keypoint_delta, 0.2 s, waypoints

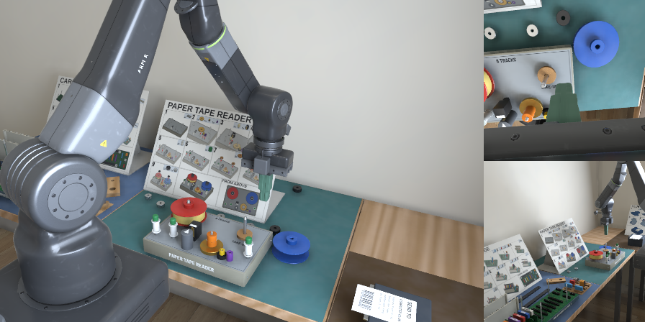R 73 479 812, 0 100 0, 91 0 -42, 0. Base. Camera 1389, 2 43 90, 100 -4 0

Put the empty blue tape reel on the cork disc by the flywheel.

R506506500464499517537499484 B500500500
